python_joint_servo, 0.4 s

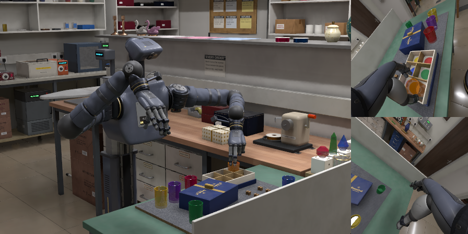R joints 85 54 -45 102 69 -102 36, 548 -307 356, 0 0 -100, 100 0 0, 96, tips 15 -12 123, 21 106 124, 4 106 125, -13 107 122, -28 104 102. L joints 67 75 -75 126 79 -51 4, 440 225 103, -1 0 -100, -68 74 0, 57, tips 15 -10 125, 24 -82 125, 6 -82 126, -10 -41 57, -22 -41 52. Torso joints 691. Base. Camera 1796 -1343 737, -73 66 -21, 67 74 -1
right.servo_j([1.484, 0.950, -0.788, 1.777, 1.202, -1.789, 0.624])
right.gripper.move(0.096)
right.move_thumb(0.015, -0.012, 0.123)
right.move_index(0.021, 0.106, 0.124)
right.move_middle(0.004, 0.106, 0.125)
right.move_ring(-0.013, 0.107, 0.122)
right.move_little(-0.028, 0.104, 0.102)
left.servo_j([1.171, 1.303, -1.312, 2.195, 1.376, -0.887, 0.071])
left.gripper.move(0.057)
left.move_thumb(0.015, -0.010, 0.125)
left.move_index(0.024, -0.082, 0.125)
left.move_middle(0.006, -0.082, 0.126)
left.move_ring(-0.010, -0.041, 0.057)
left.move_little(-0.022, -0.041, 0.052)
torso.move(0.691)
base.move(0.000, 0.000, 0.000)

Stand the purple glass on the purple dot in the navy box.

left.servo_j([1.257, 1.077, -1.349, 2.256, 1.161, -1.025, 0.440])
left.gripper.move(0.077)
left.move_thumb(0.015, 0.000, 0.125)
left.move_index(0.024, -0.092, 0.125)
left.move_middle(0.006, -0.093, 0.126)
left.move_ring(-0.010, -0.040, 0.065)
left.move_little(-0.022, -0.040, 0.058)
